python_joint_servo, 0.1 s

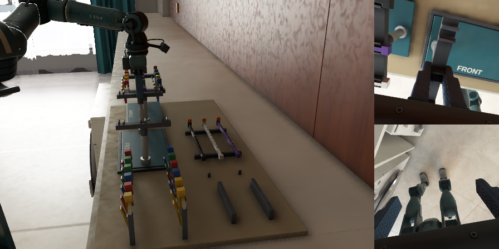R joints 112 39 -89 109 -69 98 -108, 395 -133 258, 0 0 -100, 0 -100 0, 110. L joints 66 133 -76 109 -76 81 21, 136 602 156, 0 0 -100, 69 -72 0, 17. Torso joints 490. Base. Camera 878 -189 481, -54 75 -37, 82 58 -2
right.servo_j([1.957, 0.682, -1.561, 1.908, -1.202, 1.706, -1.887])
right.gripper.move(0.110)
left.servo_j([1.151, 2.327, -1.333, 1.908, -1.322, 1.412, 0.361])
left.gripper.move(0.017)
torso.move(0.490)
base.move(0.000, 0.000, 0.000)

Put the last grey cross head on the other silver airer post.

left.servo_j([1.152, 2.324, -1.351, 1.911, -1.330, 1.396, 0.363])
left.gripper.move(0.000)
